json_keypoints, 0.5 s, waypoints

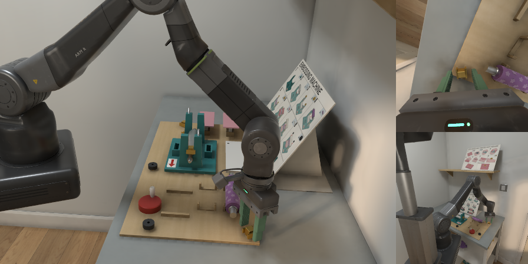R 521 -378 30, 0 0 -100, -8 100 0, 46. Base. Camera 153 -971 600, 33 84 -44, 94 -35 3
{"arm": {"points": [521.6, -378.6, 150.2, 523.7, -411.3, 30.1, 518.4, -345.5, 30.2]}, "base": [0.0, 0.0, 0.000]}

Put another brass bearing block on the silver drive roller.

{"arm": {"points": [520.3, -378.5, 150.2, 521.5, -388.5, 30.2, 519.9, -368.6, 30.2]}, "base": [0.0, -0.1, 0.000]}
